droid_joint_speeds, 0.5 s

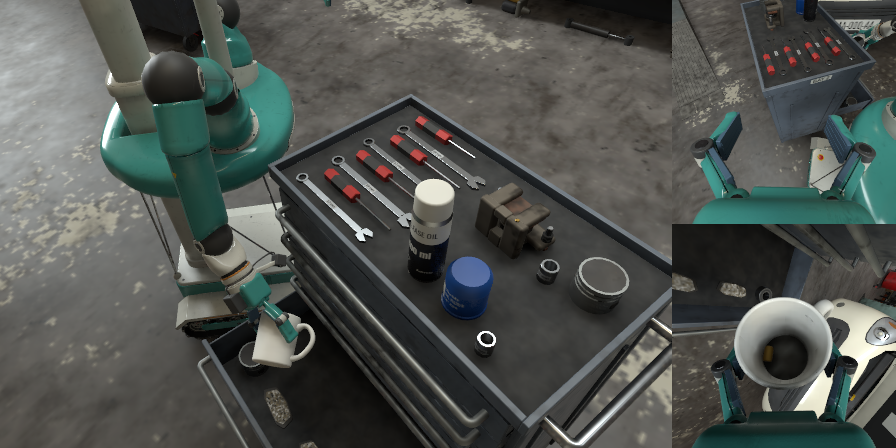R joints 90 29 120 -45 -34 87, 149 -686 716, 39 -54 -74, 62 -44 65, 76. L joints -8 2 126 55 45 65, 402 29 1044, 23 -84 -50, -97 -21 -10, 96. Torso joints 452. Camera 254 -1184 1574, 4 67 -74, 99 -12 -6

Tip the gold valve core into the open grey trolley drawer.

[0.06, 0.57, -0.45, -0.38, 0.03, -0.43, 0.31, 0.00, 0.00, 0.00, 0.00, 0.00, 0.00, 0.00, 0.000]
